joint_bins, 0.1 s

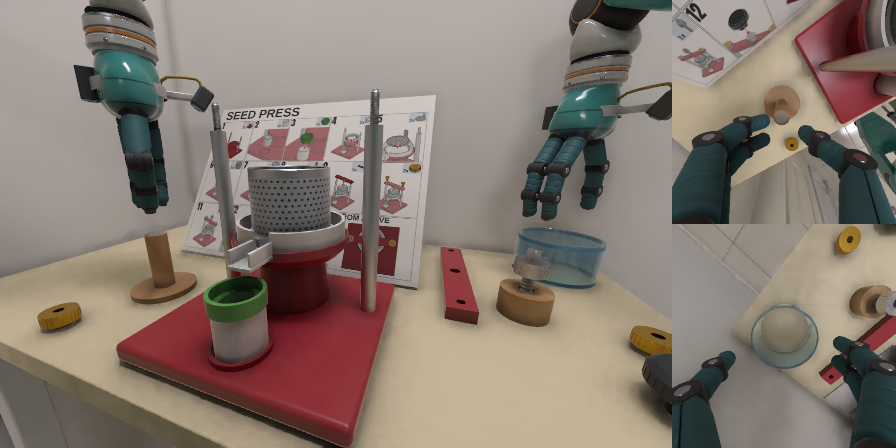R joints 123 24 -80 40 97 -91 -106, 650 -12 108, 0 -1 -100, -85 52 0, 108, tips 0 -63 145, 12 61 147, -12 61 147. L joints 98 132 -73 137 -71 76 -84, 297 412 126, -2 0 -100, -38 -92 1, 30, tips 0 24 145, 12 -23 146, -12 -23 146. Torso joints 363. Base. Head 34 15. Camera 170 53 174, 80 55 -26, 56 -83 0

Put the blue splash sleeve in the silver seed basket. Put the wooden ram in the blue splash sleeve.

127 131 128 131 128 128 130 218 128 128 128 128 128 128 128 128 128 127 124 129 126 128 129 128 61 128 128 128 128 128 128 128 128 128 128 128 127 130 128 128
